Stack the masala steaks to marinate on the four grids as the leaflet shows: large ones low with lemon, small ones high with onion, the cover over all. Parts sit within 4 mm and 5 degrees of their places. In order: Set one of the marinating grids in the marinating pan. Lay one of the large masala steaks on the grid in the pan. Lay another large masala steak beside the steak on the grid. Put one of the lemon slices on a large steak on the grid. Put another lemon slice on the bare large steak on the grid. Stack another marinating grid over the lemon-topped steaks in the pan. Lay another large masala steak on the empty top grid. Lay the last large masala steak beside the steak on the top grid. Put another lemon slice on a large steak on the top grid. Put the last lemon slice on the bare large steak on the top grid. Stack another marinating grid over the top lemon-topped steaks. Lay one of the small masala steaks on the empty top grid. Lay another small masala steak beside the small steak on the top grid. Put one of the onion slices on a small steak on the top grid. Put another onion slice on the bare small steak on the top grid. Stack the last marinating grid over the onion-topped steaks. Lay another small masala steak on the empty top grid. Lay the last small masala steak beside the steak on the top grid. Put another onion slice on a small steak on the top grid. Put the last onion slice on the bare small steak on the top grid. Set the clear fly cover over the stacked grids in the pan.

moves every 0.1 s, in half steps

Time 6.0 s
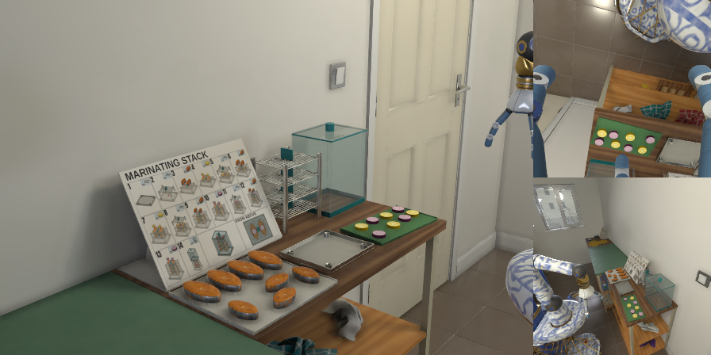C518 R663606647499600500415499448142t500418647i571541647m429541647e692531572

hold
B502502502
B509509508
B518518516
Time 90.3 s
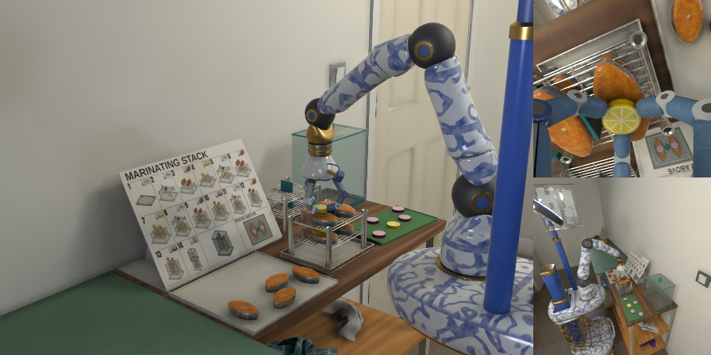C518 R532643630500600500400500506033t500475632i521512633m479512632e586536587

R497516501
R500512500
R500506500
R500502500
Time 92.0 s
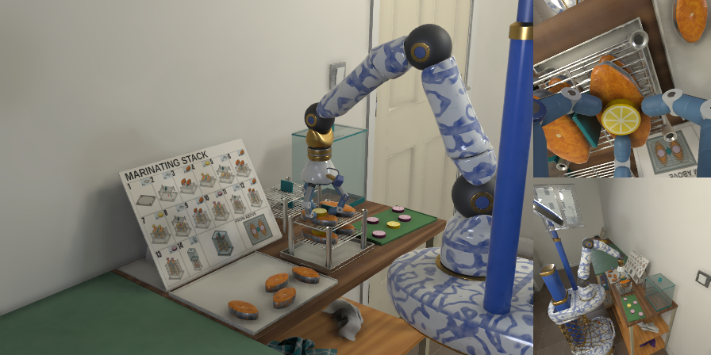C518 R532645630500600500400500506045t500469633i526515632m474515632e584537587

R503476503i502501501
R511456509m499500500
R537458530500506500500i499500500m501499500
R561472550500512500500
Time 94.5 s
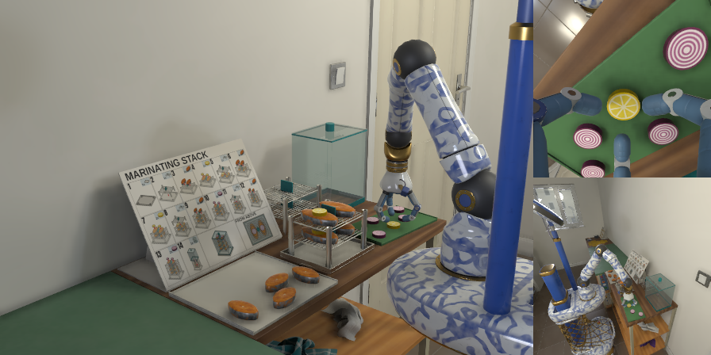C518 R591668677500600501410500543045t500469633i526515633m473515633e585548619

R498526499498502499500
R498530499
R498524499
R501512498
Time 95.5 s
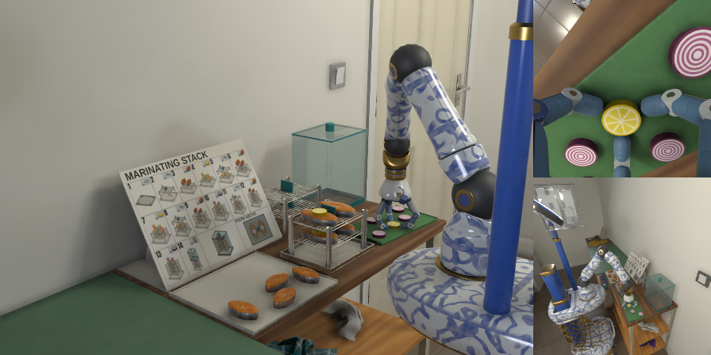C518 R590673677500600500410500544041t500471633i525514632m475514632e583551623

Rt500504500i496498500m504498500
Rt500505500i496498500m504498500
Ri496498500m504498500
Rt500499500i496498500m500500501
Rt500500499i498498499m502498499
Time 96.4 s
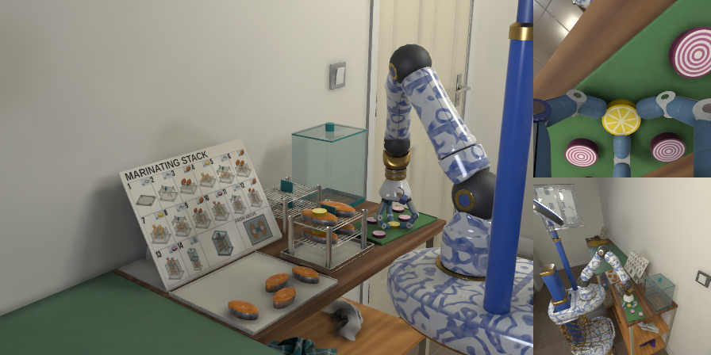C518 R590673677500600500410500544034t500475632i521512632m478512632e583551623

R498462499500498500500
R492444494500484500500
R483436488500472500500
R473436481500464500500
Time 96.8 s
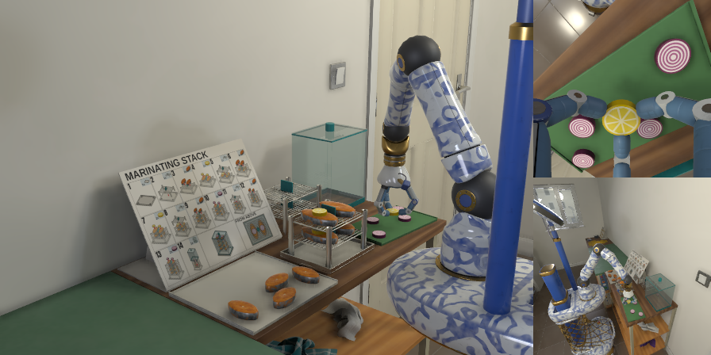C518 R588661675500600500405500531033t500475632i521512632m478512632e586545616

R463440474500462500500
R455450468498462499500
R449456463498462499500
R446464460497462501500
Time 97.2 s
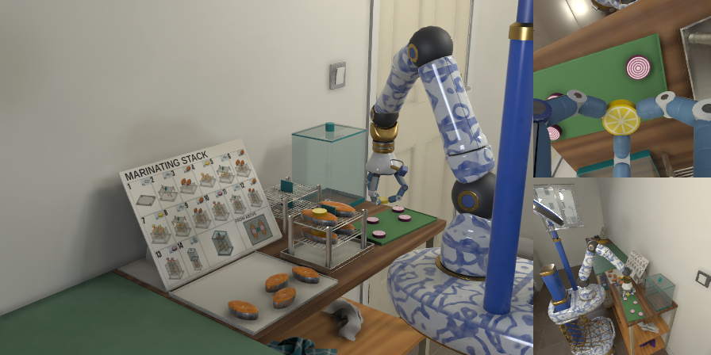C518 R578651668500600500400500504033t500475632i521512632m478512632e590539606

R446468460499462502500
R444470459500462500500
R442470458500462500500
R442470458498462499500
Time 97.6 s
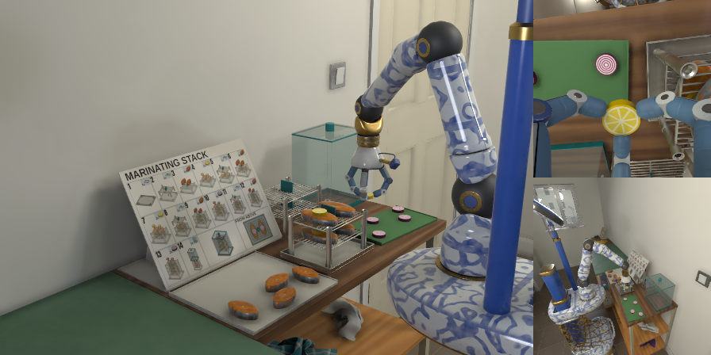C518 R567645661500600501402500479033t500475632i521512632m478512632e593536599

R442472458497462501500
R442472458499462502500
R442474458500462500500
R443480456498462499500
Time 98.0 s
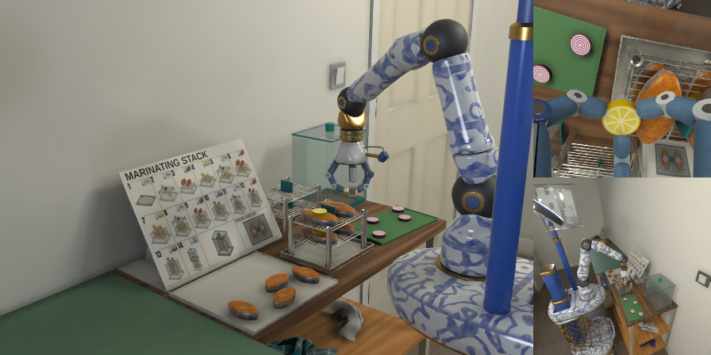C518 R555639652500600500412500452033t500475632i521512632m478512632e594535594

R444488459497464501500
R457508469499472502500e481504493
R475528482499484502500
R491524491
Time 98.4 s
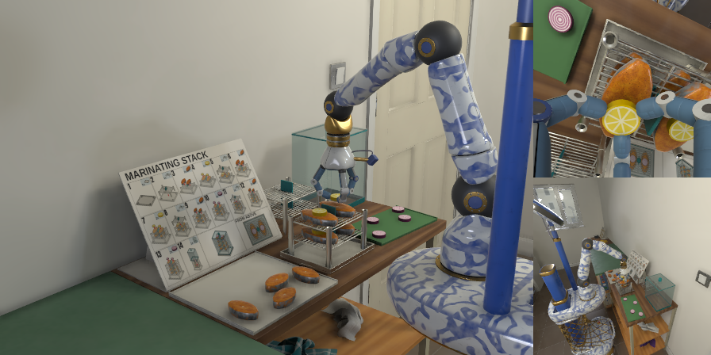C518 R546640645500600500424500435033t500475632i521512632m478512632e591536593

R499510497
R502500501500500500500
hold
R500500500
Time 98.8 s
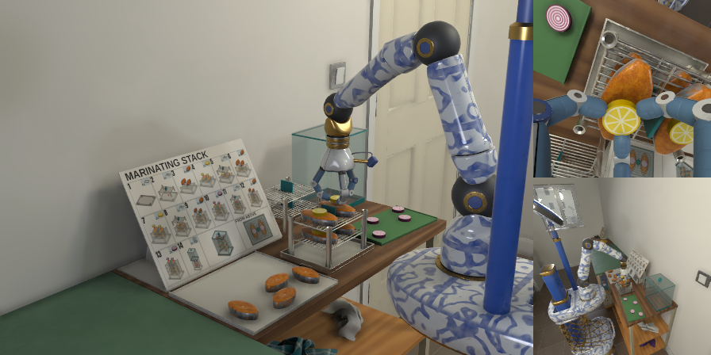C518 R545642645500600500424500435033t500475632i521512632m478512632e590536593

R502508496
R500514496
R499514497i497497498
R501512498
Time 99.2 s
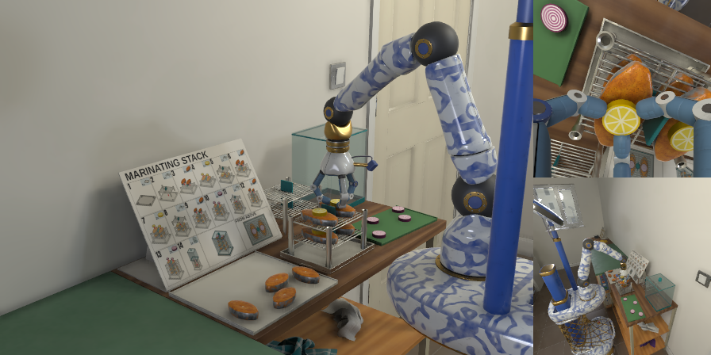C518 R545644644500600500424500435033t500475632i521512632m478512632e589536594

hold
hold
hold
Rt500501499i498499499m502499499
Rt500500499i499500500m501500500
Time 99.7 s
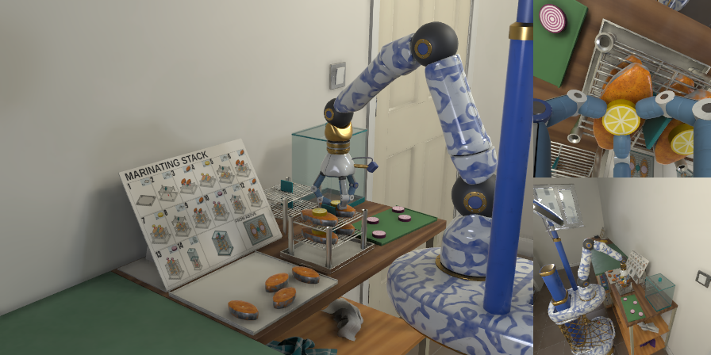C518 R546645644500600500424500435033t500474632i521511632m478512632e589536594

Rt500499500i501501500m499501500
Rt500498500i502501500m498501500
Rt500498500i502501500m498501500
Rt500497500i503501500m497501500
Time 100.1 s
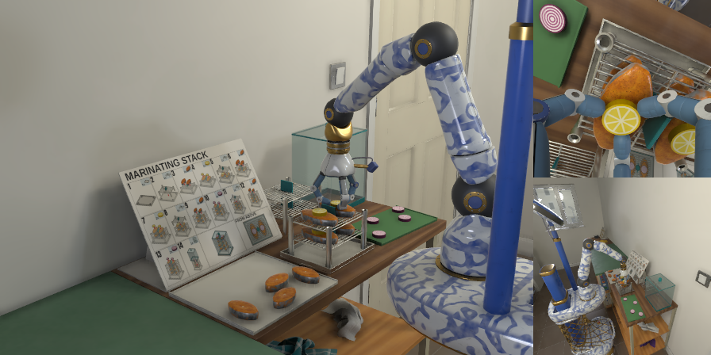C518 R546645644500600500424500435037t500473632i522512632m477513632e589536594

Rt500496500i504503500m496502500
hold
hold
hold
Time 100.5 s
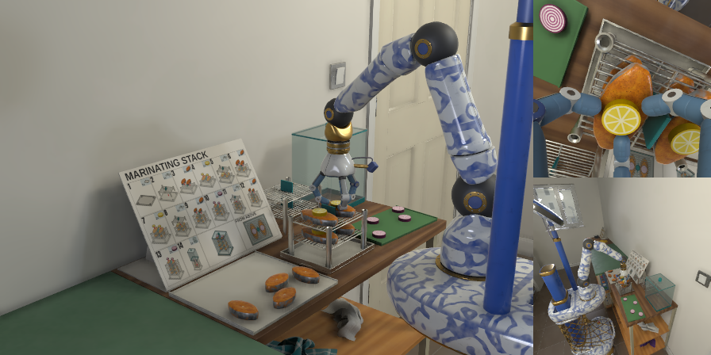C518 R546645644500600500424500435045t500469632i526515632m473515632e589536594

R500490500
R500472500
R500454500
R499446502
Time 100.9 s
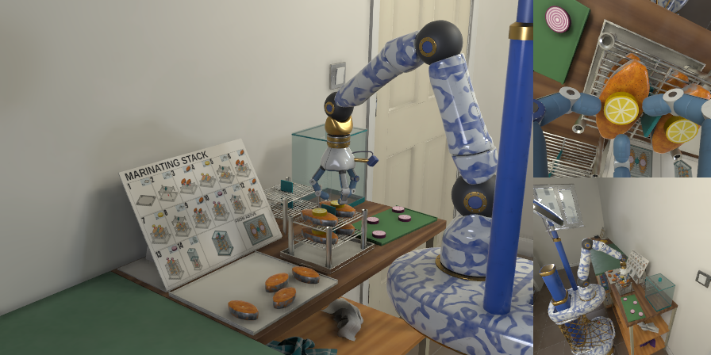C518 R546641644500600500424500435046t500469632i527515632m473515632e592535592

R499456502
R500480500
R500494500
hold
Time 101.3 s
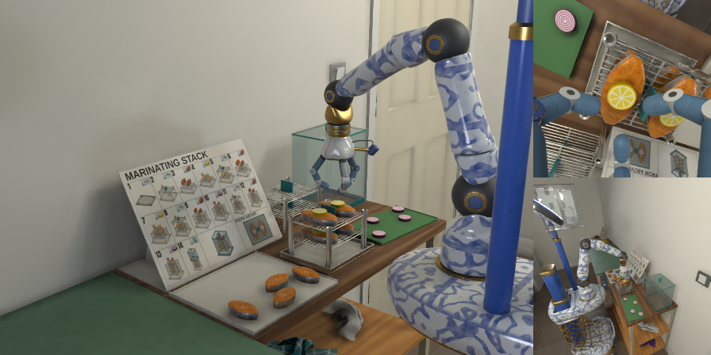C518 R546634644500600500424500435046t500469632i527515632m473515632e594534591

hold
Rt500498502i502501502m498501502
Rt500488510i512507510m489507510
Rt500470516i528516516m473516516
Rt500460513i536521513m464521513
Rt500466505i532519505m467519505
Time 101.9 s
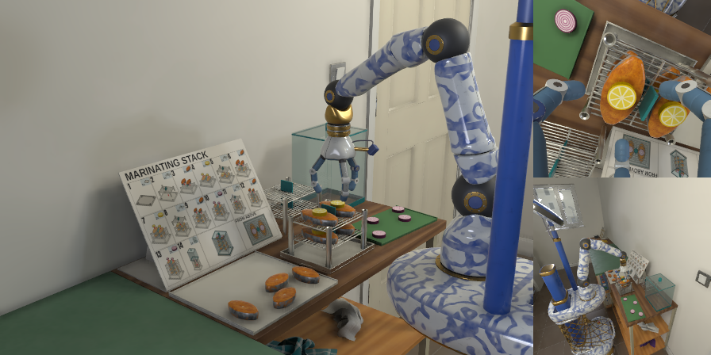C518 R546634644500600500424500435101t500442648i551529648m449529648e594534591

R500500500t500478499i520512499m480512499
Rt500488498
hold
Rt500497499
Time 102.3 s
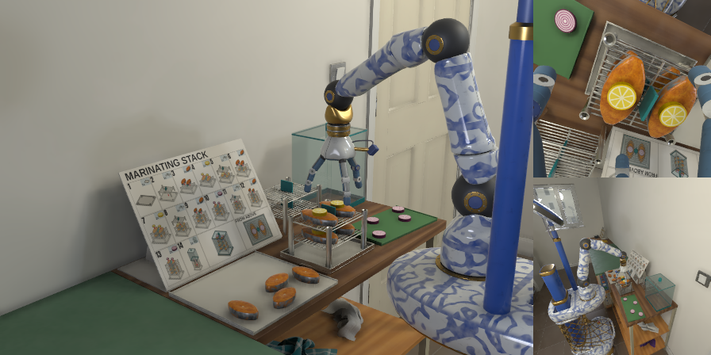C518 R546634644500600500424500435142t500419647i570541647m430541647e594534591

hold
R498500504t500504500i498499500m502499500
R483500523500498500500t500509500i494496500m507496500
R467502549500496500500t500513500i490494500m510494500
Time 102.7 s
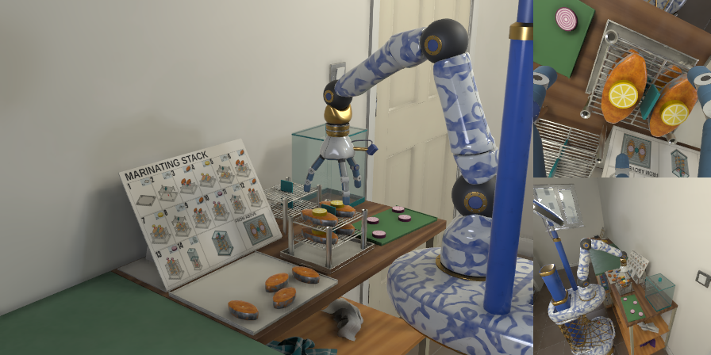C518 R544634646500600500424500435141t500422647i568540647m432539647e593535592

R451502572500494500500t500511500i491494500m509494500
R442502583502492501500t500508500i491495500m509495500
R440504589502492501500t500506500i491495500m509495500
R439504591502494501500t500504500i491495500m509495500
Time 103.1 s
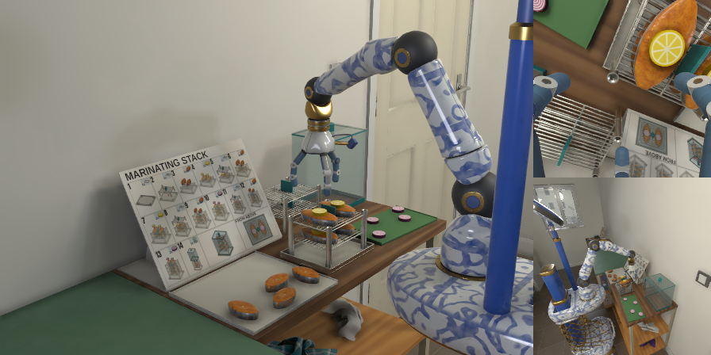C518 R533634663501600499428500431115t500434647i557533647m444532647e579543603

R439504591501494503500t500505500i491495500m509495500
R438502593501492503500t500506500i491495500m509494500e441570566
R438502593501492503500t500508500i491495500m510494500
R441504585504492502500t500508500i491495500m510494500
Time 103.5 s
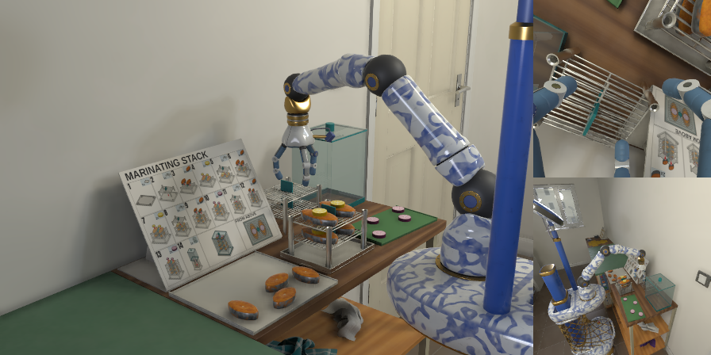C518 R520634682501600499432500427094t500441647i546527647m455526647e566558618

R455512570t500508500i490494500m510494500
R469518549501496503500t500508500i490494500m510494500
R483514527t500508500i490494500m511494500
R493506510t500509500i489494500m511494500
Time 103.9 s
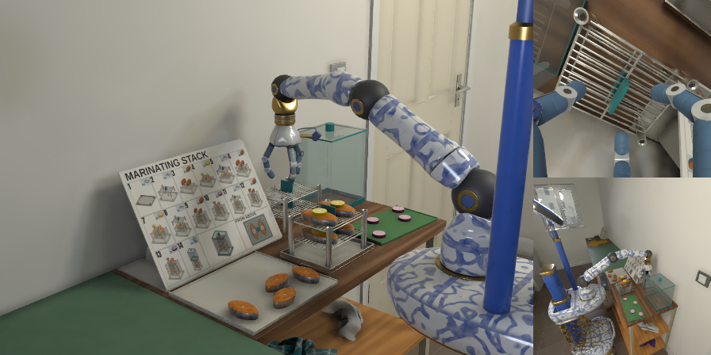C518 R513637693501600499434500424070t500451647i535520647m466519647e562572628

Rt500512500i489493500m511494500
Rt500512500i488493500m511494500
Rt500512500i489494500m505497500
Rt500513499i494497499m506497499
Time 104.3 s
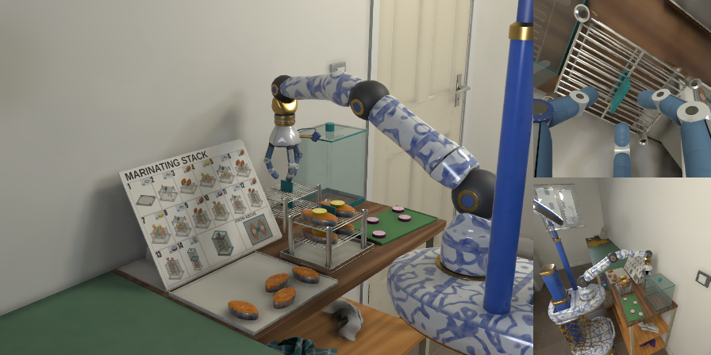C518 R513637693500600500434500425042t500465647i522513647m478513647e562572628

Rt500513499i496498499m504498499
Rt500502500i496498499m504498499
Rt500502499i493496497m508495497
Rt500503500i500499500m501499500
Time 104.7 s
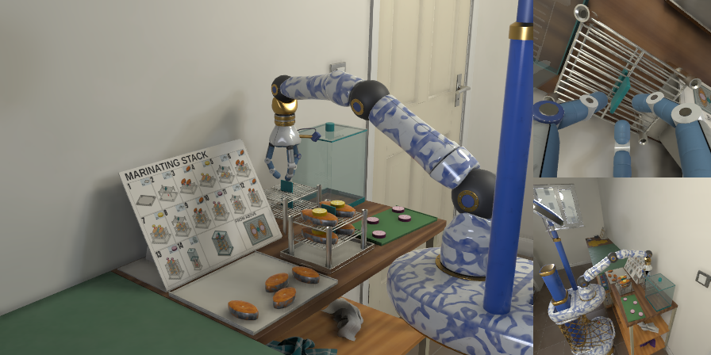C518 R513637693500600500434500425028t500473646i517510646m482510646e562572628

Rt500503499i499499499m501499499
Rt500505499i497498499m503498499
R500502500t500502501i502501501m498501501
R501516498t500501500i499500500m501500500
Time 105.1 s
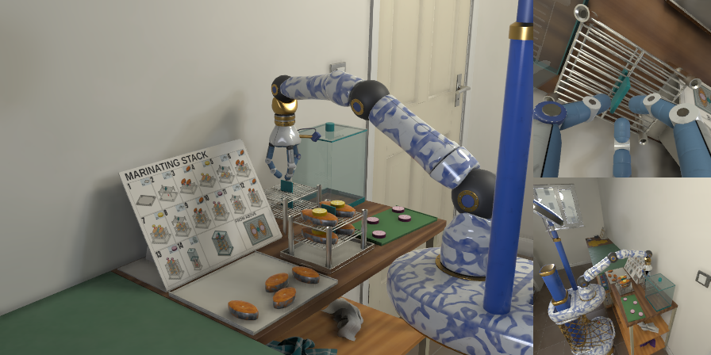C518 R513637693500600500434500425022t500478645i515508645m485509645e562572628

R499532497t500499501i504502502m497502502
R499538497502500501500t500501500
R500534500
R500520500i501501500
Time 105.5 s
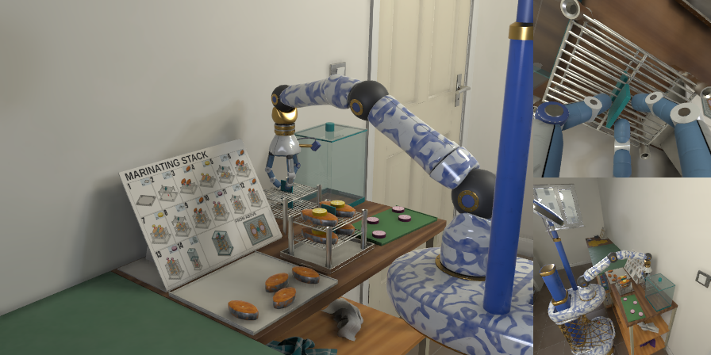C518 R513645693500600501434500425025t500479646i518510647m483510647e561572628

hold
hold
hold
Rt500504500i496498500m505497500
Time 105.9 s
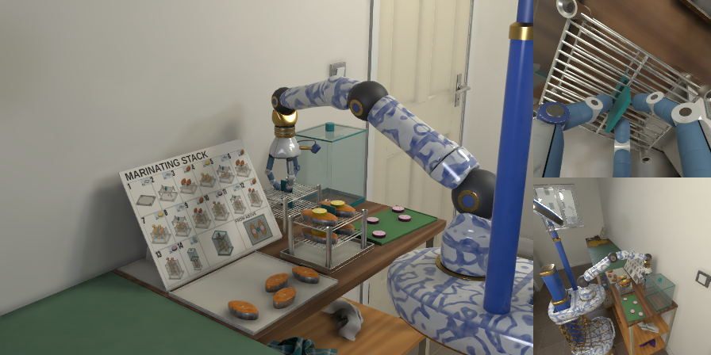C518 R513646693500600501434500425025t500479646i518510646m483510647e561573628

hold
Rt500504500
Rt500504500i496497500m505497499
Rt500504501i496497500m505497500
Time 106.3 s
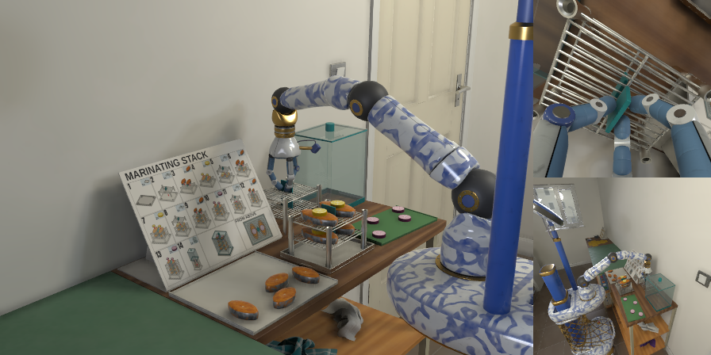C518 R513646693500600501434500425015t500484646i514508647m488507647e561573628

Rt500504500i496497500
Rt500499500i495498500m504497500
Ri495498500m505497500
Ri495498500m505497500
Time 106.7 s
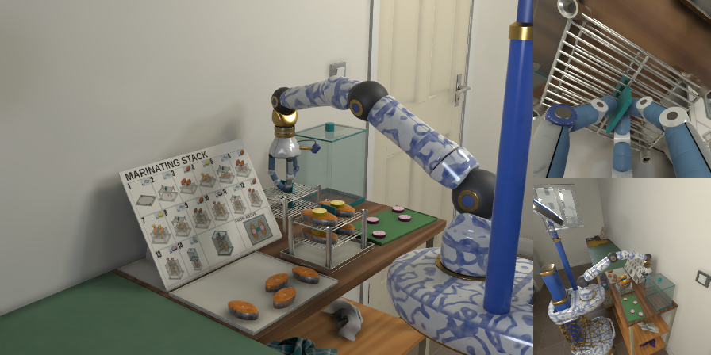C518 R513646693500600501434500425007t500484647i508505647m493504647e561573628

Ri495497500
Rt500503499i496498498m504497497
Rt500511495i487492491m514492490
Rt500519490i478488482m523487481
Rt500521488i475486479m526486478
R500492500i476487480
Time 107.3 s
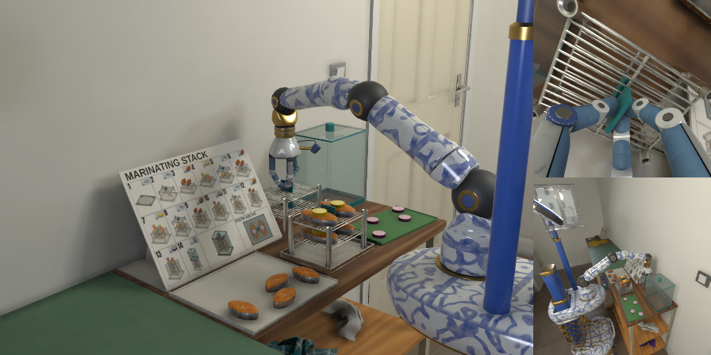C518 R513646693500600501434500425001t500487646i506502646m495502646e561573628

R500476500
R505456498
R515438491
R528428482
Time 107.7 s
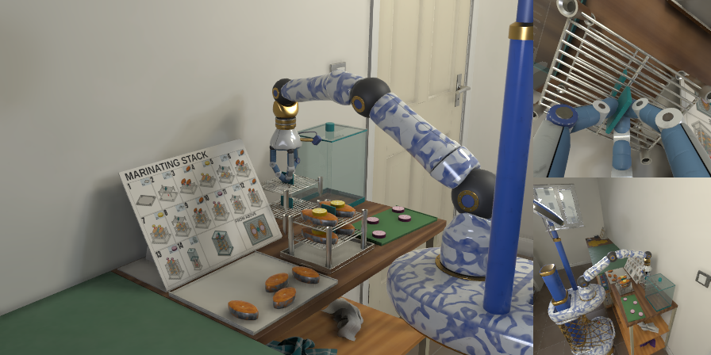C518 R514638692499600501434500425000t500487645i505502645m495502646e563569626

R547428469
R557438451
R558448432
R551460418e546426424
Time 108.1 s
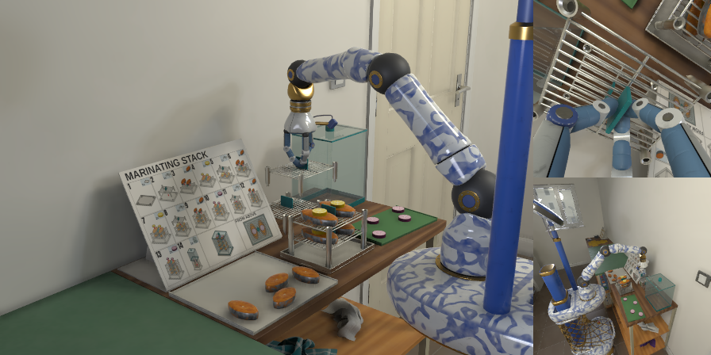C518 R525625683499600501434500425000t500487645i505502645m495502646e572553616

R541472411
R533480403
R526486400
R522490398
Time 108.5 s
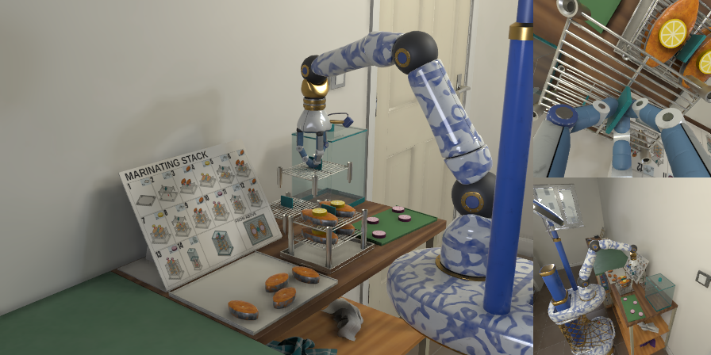C518 R532620663499600501434500425000t500487645i505502645m495502646e583540600

R522494398
R523498401
R522506404
R517518424501500498500
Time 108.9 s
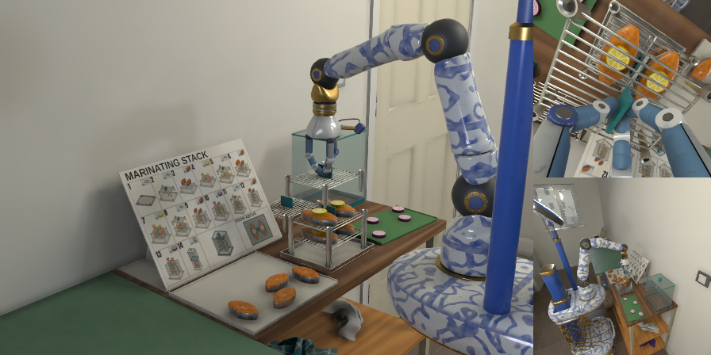C518 R536620644499600501434500425000t500487645i505502645m495502646e595534590

R509530456
R502532481
R500518496
hold
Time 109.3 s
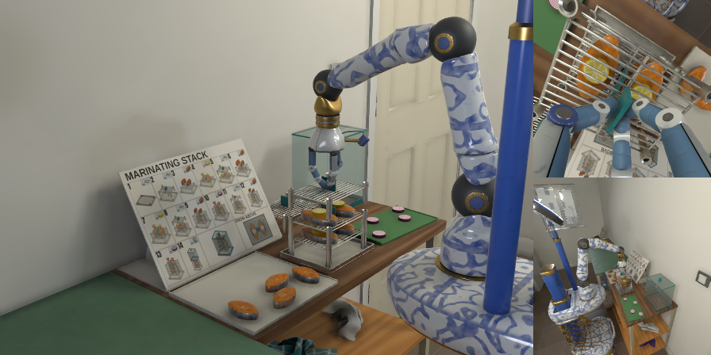C518 R538626636500600502434501425000t500487645i505502645m495502646e597533588

hold
hold
R499508502497498501500
R501518503496498500500
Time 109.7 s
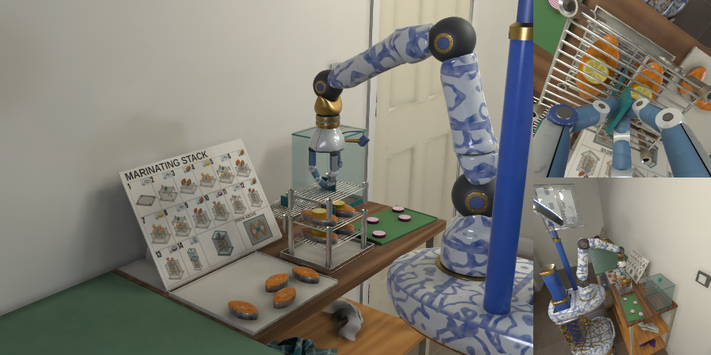C518 R538626636499600501435500424000t500487645i505502645m495502646e596534588

R501520503496498498500
R502516501
R501512498
R500512500
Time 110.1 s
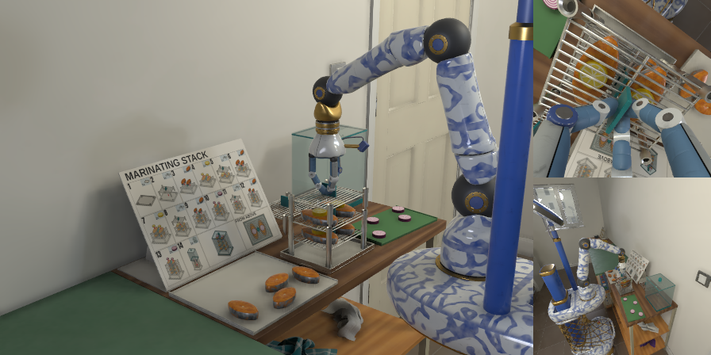C518 R538630636500600499435499424000t500487645i505502645m495502646e594534589

R502512501
R502510501
R502504501
hold
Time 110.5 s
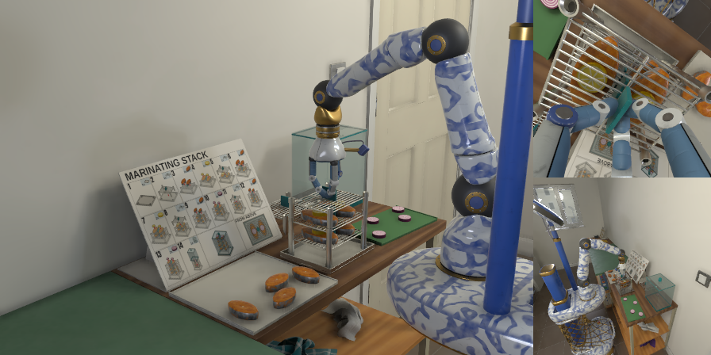C518 R538632636500600499435499424000t500487645i505503645m495502646e594534590

hold
Rt500510495i487493491m514492491
R500498500t500499500i499500500m501500500
R500496500i501500500m499500500
R500492500t500499500i501500500m499500500
R500476500t500499499i501500499m499500499
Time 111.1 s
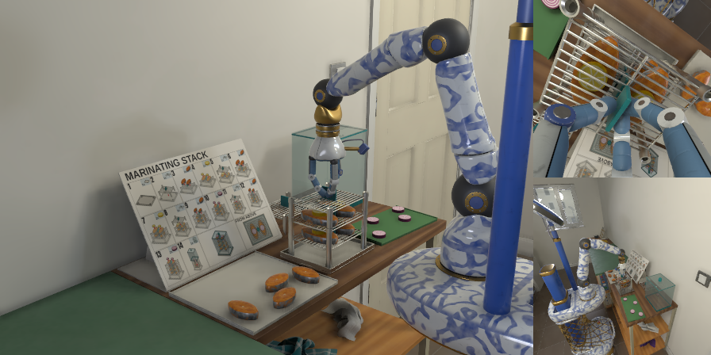C518 R538631636500600499435499424005t500485646i508504646m493504647e594534590

R496458494t500498499i502501499m498501499
R480458467t500490500i510506500m488507499
R463472441500498500500t500484501i515509501m483510500
R452498423t500481501i518511501m481512501
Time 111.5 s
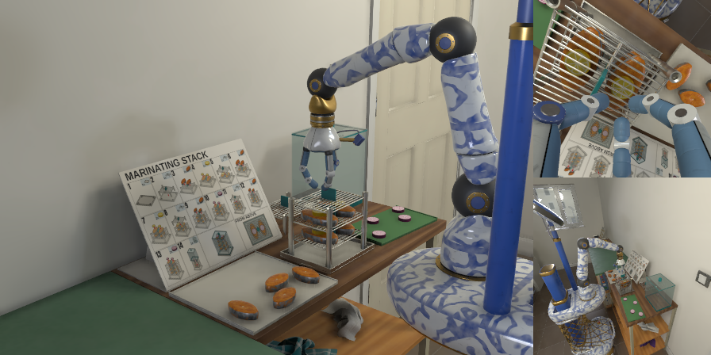C518 R532624628500600500436500423029t500473646i517510646m482510646e597533587

R448520417t500482501i518511501m482511501
R448534417500498500500i514508500m487508500
R447538414t500495500
R448538417t500501500
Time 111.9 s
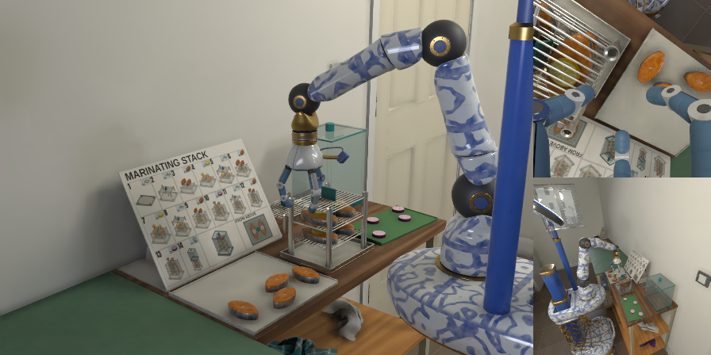C518 R521631610501600500436500423062t500459647i533519647m467519646e591535585

R448538417499498502500
R449538419
R448538417499498502500e451518478
R448540417e449520472
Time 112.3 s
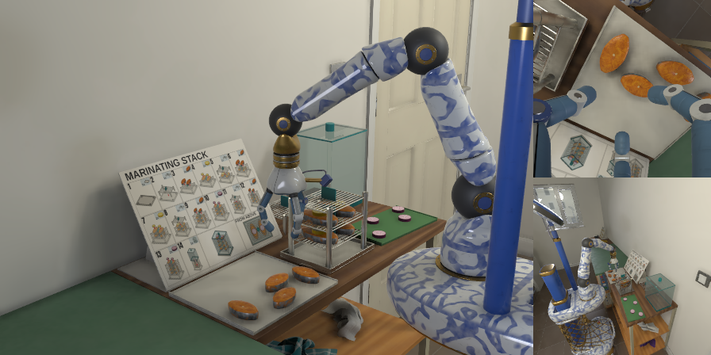C518 R509639592501600500437500422062t500461647i534519647m466520646e581538581

R448538417499498502500
R448540417
R448540417499498502500
R448538417499498502500
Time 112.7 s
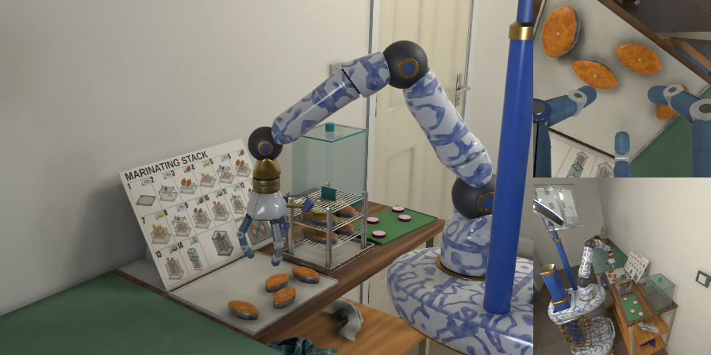C518 R498648575501600500438500421062t500461647i534519647m466520646e570544575

R448538417499498502500
R449538419499498502500
R453538426
R464536444499498502500
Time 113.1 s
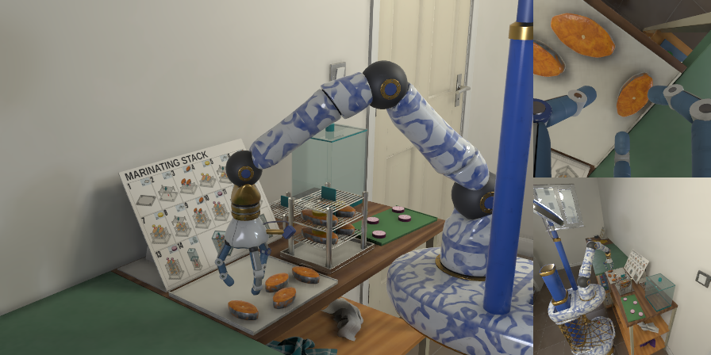C518 R487656558501600500439501420062t500461647i534519647m466520646e559553568

R475534462
R488520483
R496506494
R500500500
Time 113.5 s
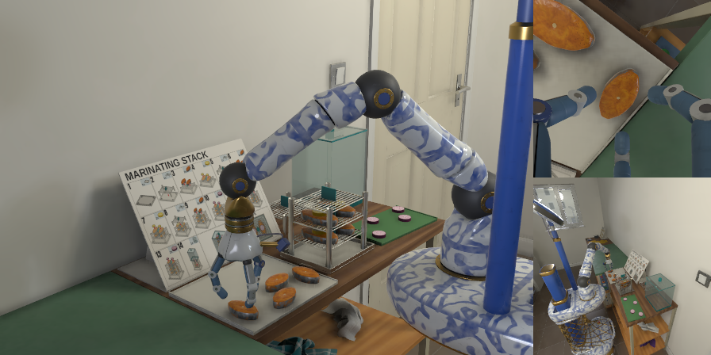C518 R485660555500600500440500420062t500461647i534519647m466520646e555557566

hold
R499502502
R499518502
R499534502500502500500
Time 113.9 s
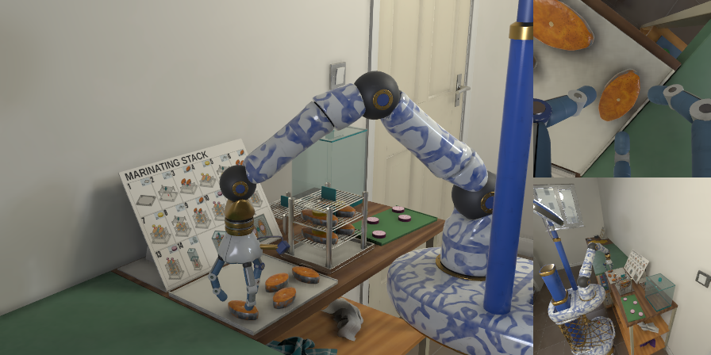C518 R485663555500600500440500420062t500461647i534519647m466520646e554558566

R500540500
R500532500500502500500
R500520500
hold
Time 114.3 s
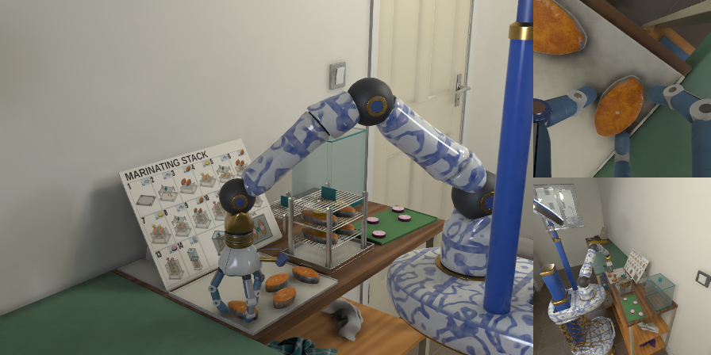C518 R485668555500600500439500421062t500461647i534519647m466520646e551561565

hold
hold
Rt500505500i496498500m504498500
hold
Rt500506500i496498500m504498500
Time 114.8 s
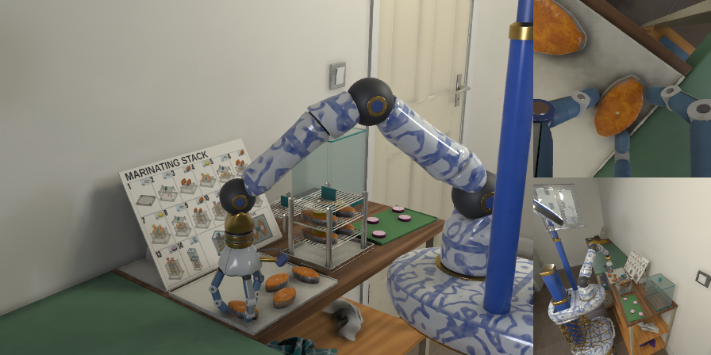C518 R485668555500600500439500421055t500465647i531518647m469518646e551561565

Rt500506500i496498500m504498500
Rt500506500i496498500m504498500
Rt500501500i496498500m504498500
Rt500503499i497498499m502498499
Rt500506498i493496498m506495498
Rt500509497i492495497m507495497
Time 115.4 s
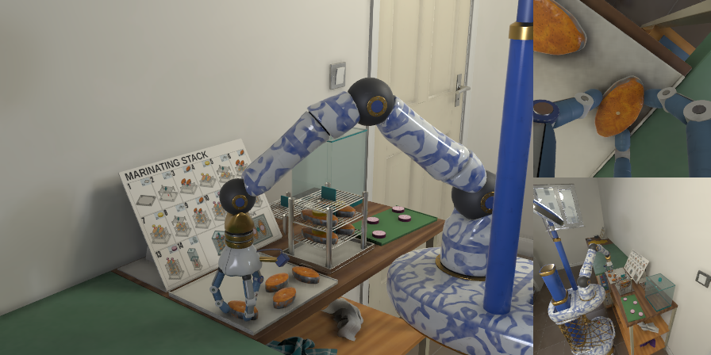C518 R485668555500600500439500421048t500468647i527517646m472517646e551561565

Ri492495497m508494497
R503490503
R506470507i494494498m507495498
R516450523e529468509
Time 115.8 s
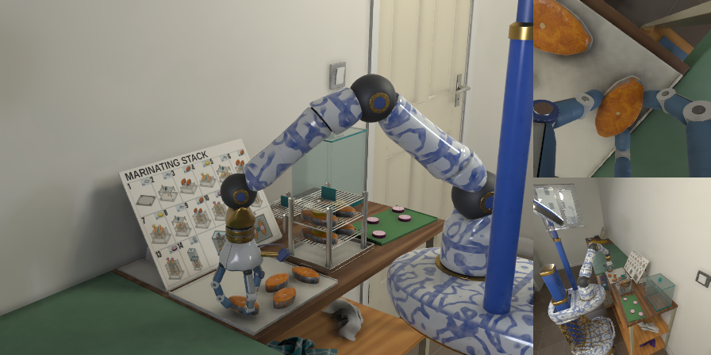C518 R486664556500600500439500421047t500469647i527516646m473517646e553559566

R531440547e544454520
R542436567500502500500e552446530
R548434577
R552436579
